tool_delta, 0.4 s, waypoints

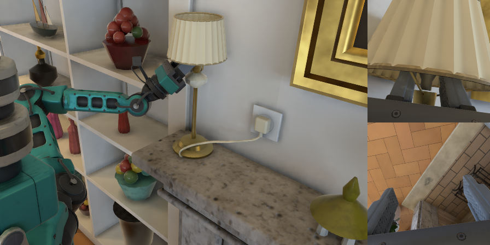R 182 543 128, 0 100 0, -3 0 100, 94. L 39 222 836, 73 -67 16, 22 0 -98, 34. Camera 1659, 1 46 89, 100 -2 0

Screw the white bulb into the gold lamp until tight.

R500501499 L500498499490500491497
